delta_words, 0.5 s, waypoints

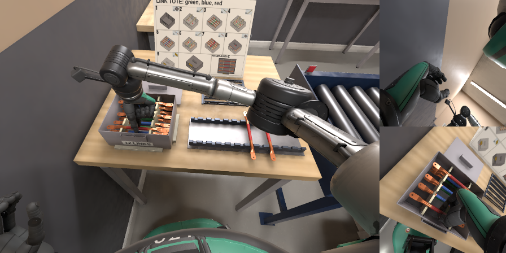R -159 414 302, -5 90 -44, 7 44 89, 0, tips 15 35 124, 16 56 126, 7 45 64, -10 42 57, -22 41 51. L -269 289 47, 33 -61 71, 89 46 -2, 21, tips 15 -29 124, 21 -64 126, 4 -65 125, -12 -65 122, -28 -67 110. Base. Head -10 49. Camera 482, 1 81 59, 100 -1 0

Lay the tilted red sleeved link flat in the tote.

R near 1 tipaway 0 open 7t500497500i499506500m500500502r500499501l500500501 L down 1 near 1 tipaway 0t500500500i500499500l500500500 B500500500
